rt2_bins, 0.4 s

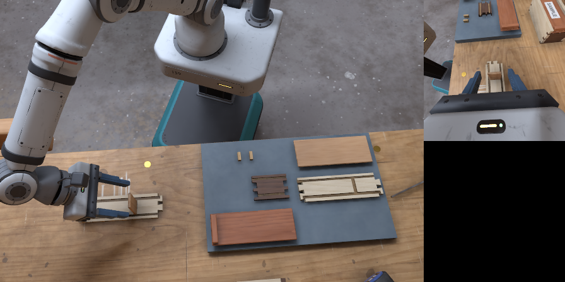R 610 4 92, -24 65 -72, 93 36 1, 61. Camera 745 256 869, -39 -13 -91, -30 95 0

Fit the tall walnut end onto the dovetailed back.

0 125 136 159 138 83 161 66
